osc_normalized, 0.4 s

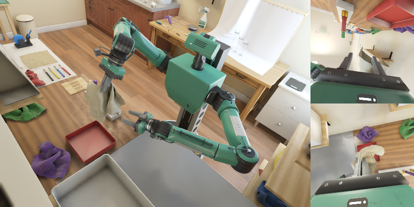R 686 -77 1185, 49 0 -87, 0 -100 0, 2. L 592 -15 999, 32 -94 -14, 95 32 0, 60. Base. Camera 1036 499 1727, -58 -46 -67, -71 69 14

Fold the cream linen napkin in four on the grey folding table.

[-0.002, 0.002, 0.001, 0.000, 0.000, 0.000, 1.00, 0.007, -0.025, -0.006, 0.000, 0.000, 0.000, -0.09, 0.000, 0.000, 0.000]
